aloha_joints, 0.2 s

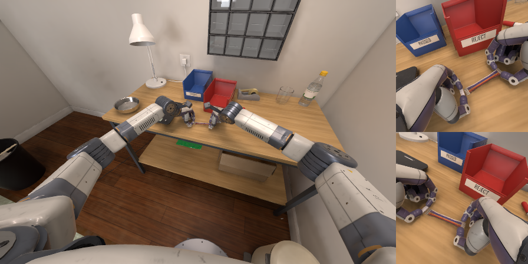R joints 68 18 -76 76 45 -54 69, 684 27 744, 2 38 -93, 100 1 2, 6, tips 18 31 107, 18 61 109, 6 44 63, -10 43 56, -22 41 51. L joints 57 32 -55 77 60 -55 32, 688 124 737, -6 -37 -93, -99 16 0, 8, tips 18 -31 107, 18 -61 108, 6 -45 63, -10 -42 56, -22 -42 52. Torso joints 534. Head 8 46. Camera 129 12 1247, 69 10 -71, 15 -99 0
[0.986, 0.557, -0.957, 1.339, 1.052, -0.958, 0.562, 0.08, 0.018, -0.031, 0.107, 0.018, -0.061, 0.108, 0.006, -0.045, 0.063, -0.010, -0.042, 0.056, -0.022, -0.042, 0.052, 1.191, 0.316, -1.326, 1.322, 0.778, -0.941, 1.203, 0.07, 0.018, 0.031, 0.107, 0.018, 0.061, 0.109, 0.006, 0.044, 0.063, -0.010, 0.043, 0.056, -0.022, 0.041, 0.051, 0.534, 0.147, 0.796]

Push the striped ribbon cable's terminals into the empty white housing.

[0.985, 0.556, -0.958, 1.336, 1.052, -0.956, 0.561, 0.00, 0.018, -0.041, 0.102, 0.020, -0.050, 0.102, 0.006, -0.045, 0.064, -0.010, -0.042, 0.057, -0.021, -0.042, 0.052, 1.196, 0.307, -1.325, 1.301, 0.807, -0.934, 1.169, 0.00, 0.018, 0.037, 0.103, 0.019, 0.053, 0.105, 0.006, 0.044, 0.063, -0.010, 0.043, 0.056, -0.022, 0.041, 0.051, 0.534, 0.147, 0.796]
